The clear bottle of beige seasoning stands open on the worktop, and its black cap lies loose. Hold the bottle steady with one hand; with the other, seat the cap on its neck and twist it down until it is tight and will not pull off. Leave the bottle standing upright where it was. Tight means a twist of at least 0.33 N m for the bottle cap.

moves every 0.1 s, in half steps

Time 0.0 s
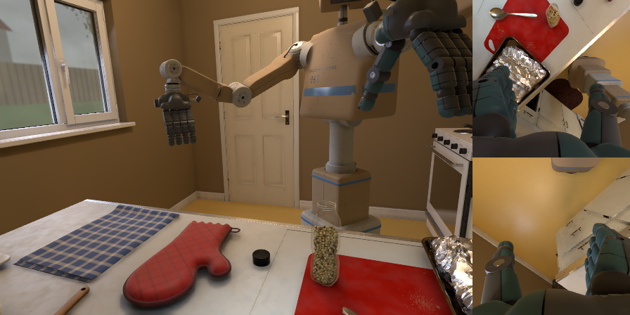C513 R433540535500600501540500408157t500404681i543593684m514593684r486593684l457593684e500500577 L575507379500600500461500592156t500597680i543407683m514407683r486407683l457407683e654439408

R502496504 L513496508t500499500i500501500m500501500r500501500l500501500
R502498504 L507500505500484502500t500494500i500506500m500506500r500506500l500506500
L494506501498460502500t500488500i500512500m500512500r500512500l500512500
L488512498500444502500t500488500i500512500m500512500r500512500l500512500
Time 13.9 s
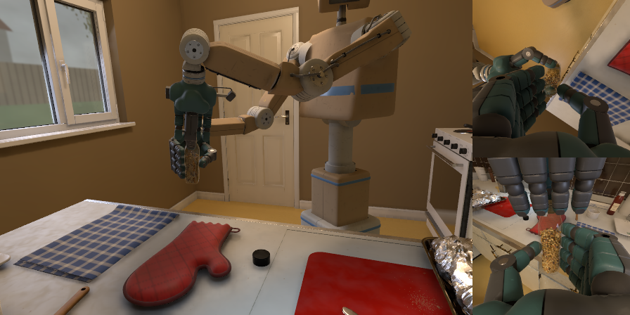C513 R458552465508530405401493489037t500467680i543530684m514530684r486530684l457530684e524527574 L460530455483591538503539408024t500526679i543476683m514476683r486476683l457476683e550493451

Lt500506500i500495500m500494500r500494500l500495500
Lt500506501i500495500m500494500r500494500l500495500
Lm500494500
Lm500498500r500498500
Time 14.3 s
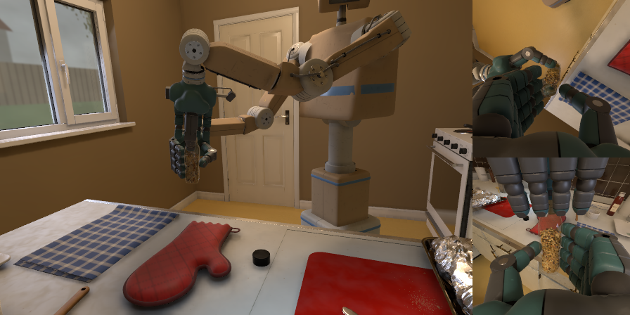C513 R458552465508529405401493489037t500467680i543530684m514530684r486530684l457530684e524527574 L460530455483591538503539408034t500531680i543471684m514471684r486471684l457471684e550493451

L504492501t500504500i500497500m500497500r500497500l500497500
L507474495t500509500i500492500m500492500r500492500l500492500
L511456489
L515452478500496498500t500507500
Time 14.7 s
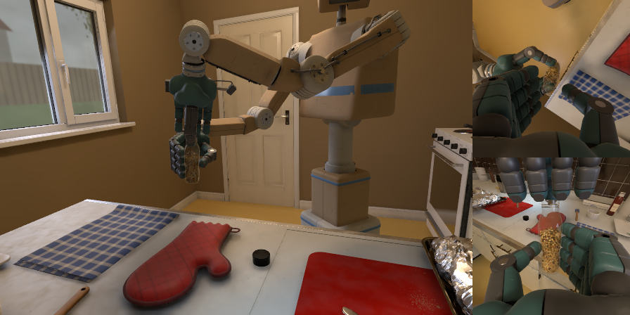C513 R458552465508529405401493489037t500467680i543530684m514530684r486530684l457530684e524527574 L461524453483591538503539408048t500538680i543464684m514464684r486464684l457464684e550492450

L522464465499490494500
L535490443501482492500
L547514428501472490500
L555532421500466486500
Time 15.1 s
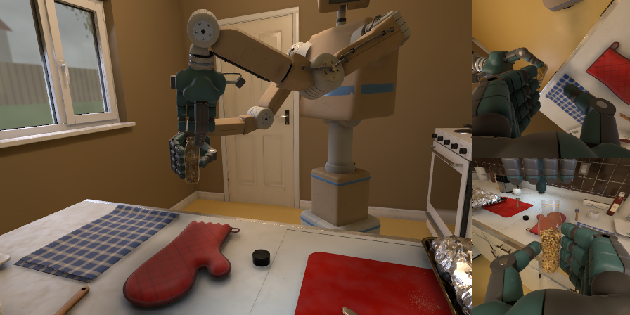C513 R458552466508529405401493489037t500467680i543530684m514530684r486530684l457530684e524527574 L469524439483592535522538410052t500540680i543463684m514463684r486463684l457463684e554492443

L553538423498460484500
L549546427496452480500
L544554434495446476500
L544558436495442476500
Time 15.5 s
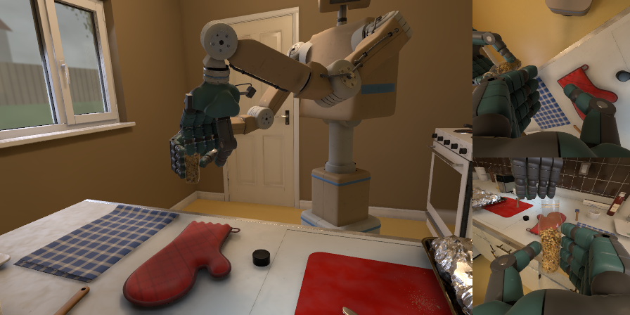C513 R459552465508529405401493489037t500467680i543530684m514530684r486530684l457530684e524527574 L479536422486595527559530425052t500540680i543463684m514463684r486463684l457463684e562497436

L546558436493440479500
L546556436491436479500
L548554434489434479500
L550550429488440483500
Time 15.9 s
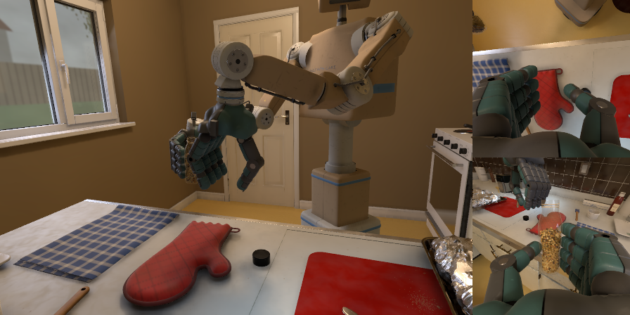C513 R458552465508529405401492489037t500467680i543530684m514530684r486530684l457530684e524527574 L489549406491598516591515462052t500540680i543463684m514463684r486463684l457463684e568502433

L549544427488446485500
L551540427488446487500
L549538427489446489500
L546546434489450491500
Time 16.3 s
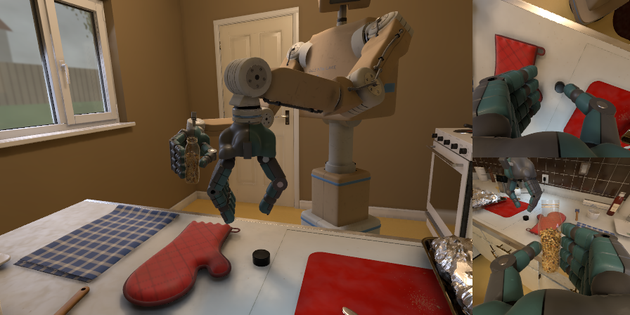C513 R458552465508529405401492489037t500467680i543530684m514530684r486530684l457530684e524527574 L499560389496600506600504502052t500540680i543463684m514463684r486463684l457463684e574503429

L539548443489458493500
L529546460491470495500
L519536477494482499500
L511516495
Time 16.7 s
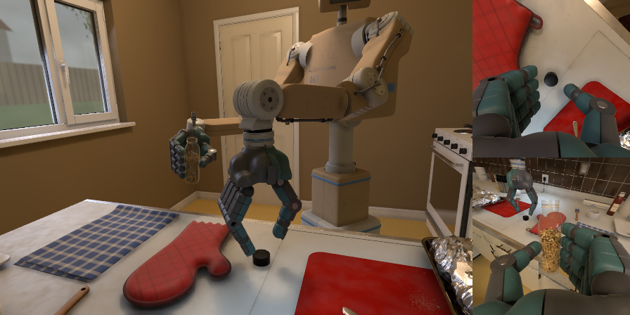C513 R458552465508529405401493489037t500467680i543530684m514530684r486530684l457530684e524527574 L505570380499600501598501522052t500540680i543463684m514463684r486463684l457463684e575503428

L506500503
L503494506
L503496506498500500500
hold
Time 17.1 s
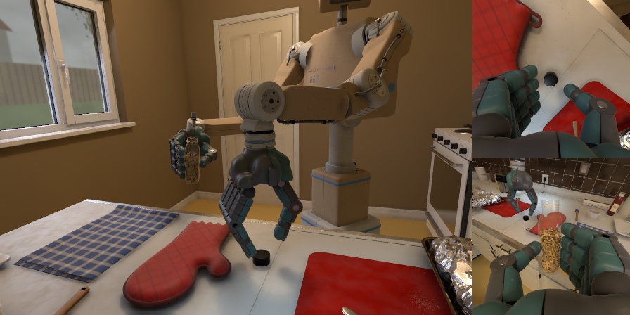C513 R458552465508529405401493489037t500467680i543530684m514530684r486530684l457530684e524527574 L505570380498600500598502522052t500540680i543463684m514463684r486463684l457463684e576504428

L503494506
hold
hold
L503510506t500497500i500503500m500503500r500503500l500503500
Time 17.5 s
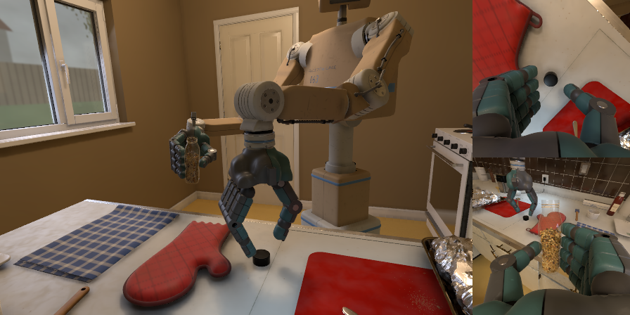C513 R458552465508529405401492489037t500467680i543530684m514530684r486530684l457530684e524527574 L504570380498600499598502522052t500540680i543463684m514463684r486463684l457463684e576504428

L503526508i500501500m500501500r500501500l500501500
L503534508t500491498i500504499m500504499r500504499l500504499
L503532508t500498500i500501500m500501500r500501500l500501500
L503528508500500500500t500493498i500504499m500504499r500504499l500504499
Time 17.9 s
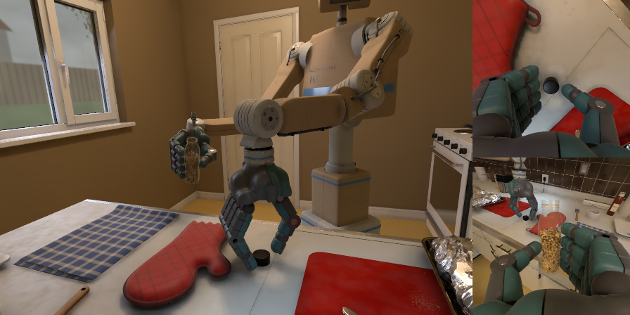C513 R458552465508529405401493489037t500467680i543530684m514530684r486530684l457530684e524527574 L504579380499600500598501522044t500536680i543466683m514466683r486466683l457466683e574504430

L503522508t500502500i500500501m500500501r500500501l500500501
L503508508t500502500
Lt500503501i500499500m500499500r500499500l500499500
Lt500503502
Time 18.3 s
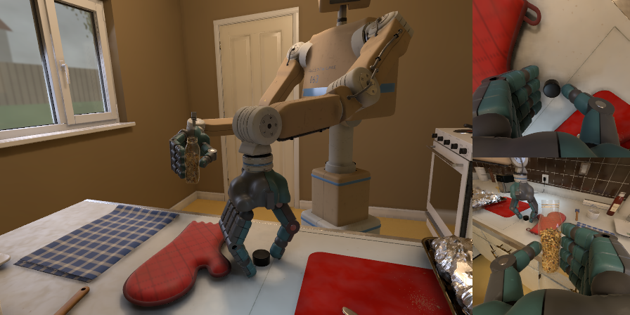C513 R459552465508529405401493489037t500467680i543530684m514530684r486530684l457530684e524527574 L504581380499600500598501522044t500536679i543466684m514466684r486466684l457466684e572503431

hold
Lt500503502
Lt500501500
L509496509t500496499i500502500m500502500r500502500l500502500
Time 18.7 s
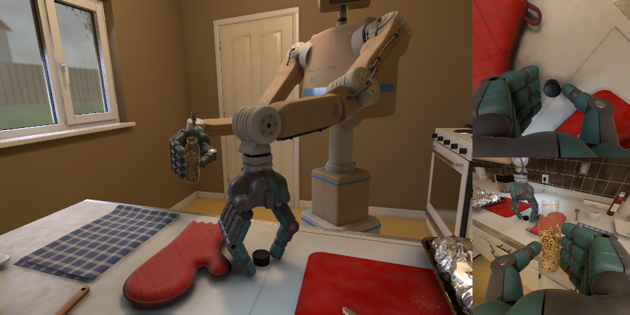C513 R458552465508529405401493489037t500467680i543530684m514530684r486530684l457530684e524527574 L503581380499600500598501522044t500536680i543466683m514466683r486466683l457466683e571503431

L509494509t500490497i500504499m500504499r500504499l500504499
Lt500483496i500507499m500507499r500507499l500507499
Lt500478493i500510498m500510498r500510498l500510498
Lt500481494i500509498m500509498r500509498l500509498
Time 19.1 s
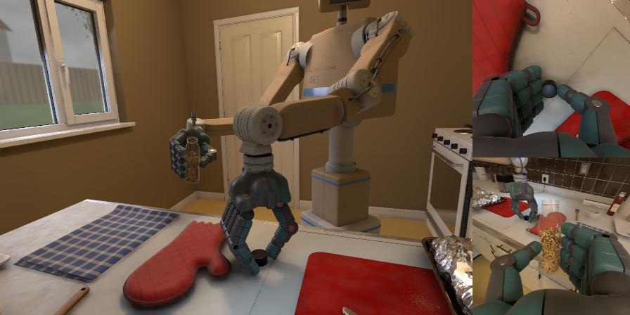C513 R459552465508529405401493489037t500467680i543530684m514530684r486530684l457530684e524527574 L504581381499600500598501522028t500525677i543471682m514471682r486471682l457471682e572504431

Lt500484494i500510498m500510498r500510498l500509498
Lt500484495r500510498l500509498
L505484505m500510498l500509498
L505466507
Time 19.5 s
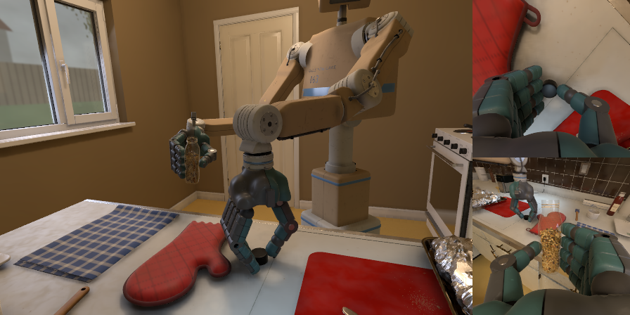C513 R458552465508529405401493489037t500467680i543530684m514530684r486530684l457530684e524527574 L504579381499600500598501522027t500525678i543472683m514472683r486472683l457472683e573504430

L501446510500502500500
L494434519502504502500
L484430532504506503500
L472434550509510505500
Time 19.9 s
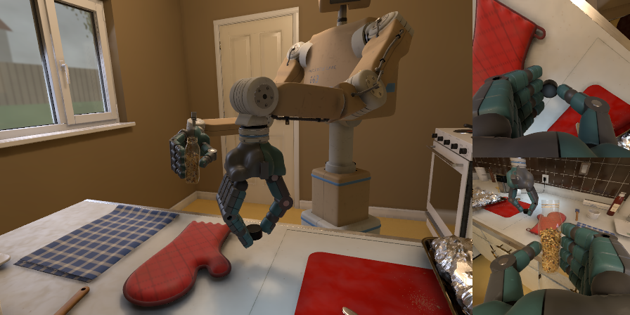C513 R459552465508529405401493489037t500467680i543530684m514530684r486530684l457530684e524527574 L501566385497600502598503518027t500525678i543472683m514472683r486472683l457472683e575505429

L462436563513514508500
L458438570513516508500
L456438570513516508500
L456438570515516508500
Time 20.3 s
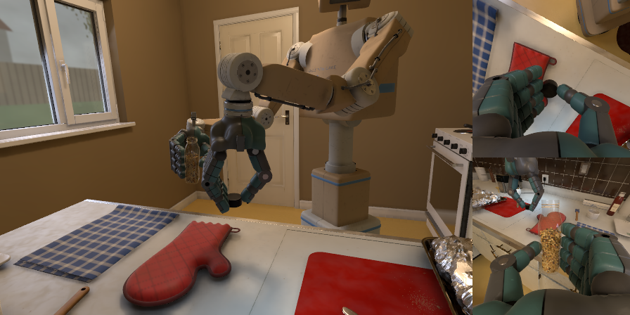C513 R458552465508529405401493489037t500467680i543530684m514530684r486530684l457530684e524527574 L491553400491599512599509506027t500525678i543472683m514472683r486472683l457472683e571503431

L458438568515516508500
L458436568515518510500
L460434565518520512500
L460434565518520512500
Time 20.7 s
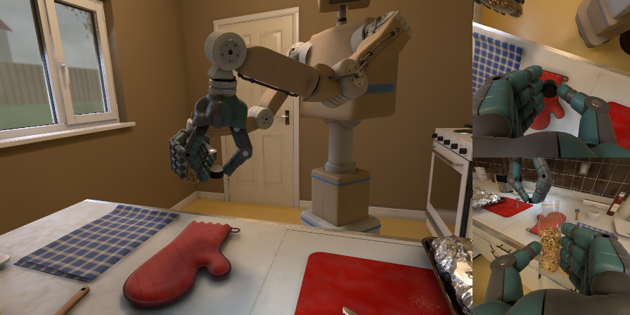C513 R458552465508529405401493489037t500467680i543530684m514530684r486530684l457530684e524527574 L481540414486596526598516493027t500525678i543472683m514472683r486472683l457472683e565497433

L460432565518518512500
L460432565516518512500
L460436565515518510500
L457446572515516508500
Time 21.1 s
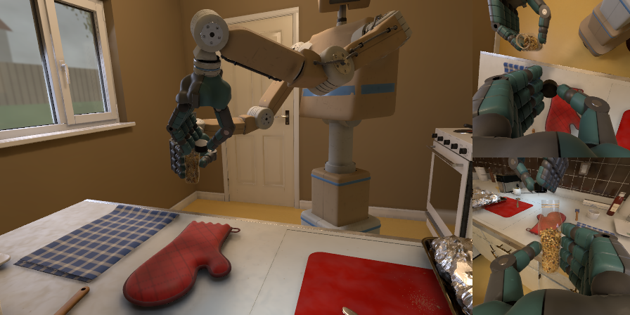C513 R458552465508529405401493489037t500467680i543530684m514530684r486530684l457530684e524527574 L471526428483591539595525482027t500525678i543472683m514472683r486472683l457472683e558489436

L457458578513514508500
L459472578509510507500
L464482569505506505500
L474488554502504504500
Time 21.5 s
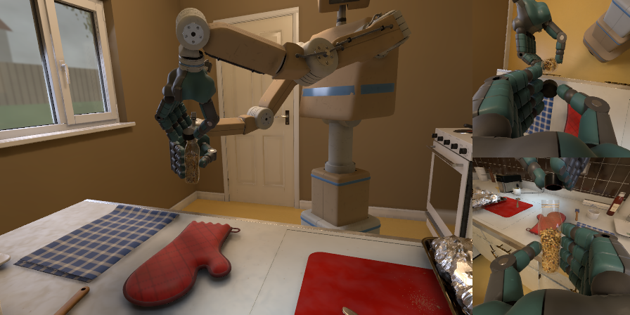C513 R458552465508529405401493489037t500467680i543530684m514530684r486530684l457530684e524528574 L461521443483587545592530477027t500525678i543472683m514472683r486472683l457472683e550482443

L486492536502502502500
L498494518
L507496507500500502500
hold
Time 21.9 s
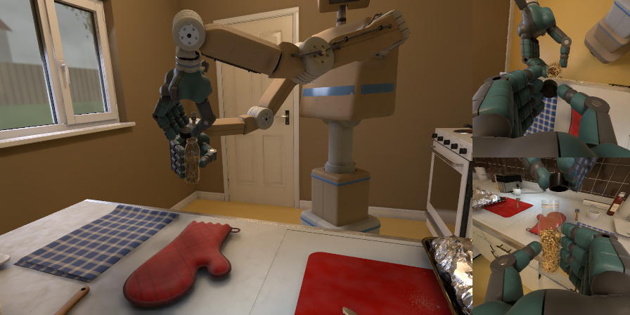C513 R458552465508529405401493489037t500467680i543530684m514530684r486530684l457530684e524528574 L459521446483587546592531476027t500525678i543472683m514472683r486472683l457472683e548481445

hold
hold
hold
L507496507
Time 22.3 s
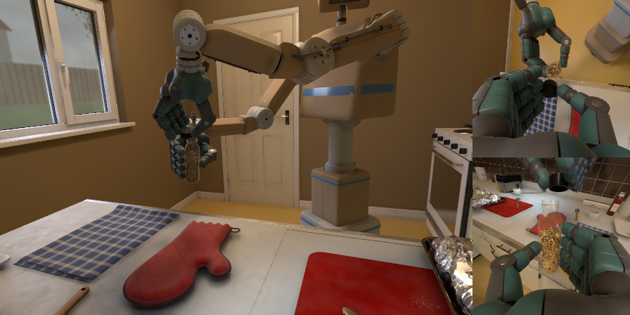C513 R458552465508529405401493489037t500467680i543530684m514530684r486530684l457530684e524528574 L459521446482587546592531476027t500525678i543472683m514472683r486472683l457472683e548481445

L518496518
L528500529
L522504530
L507506527502500500500
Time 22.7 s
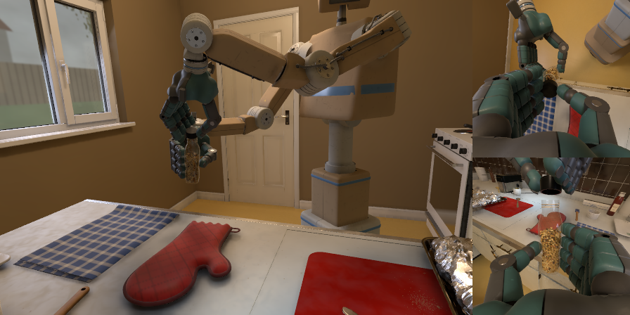C513 R459552465508529405401492489037t500467680i543530684m514530684r486530684l457530684e524528574 L463522450482587546592532476027t500525678i543472683m514472683r486472683l457472683e551489445

L500508520
L501508512
L503504508
L503500510
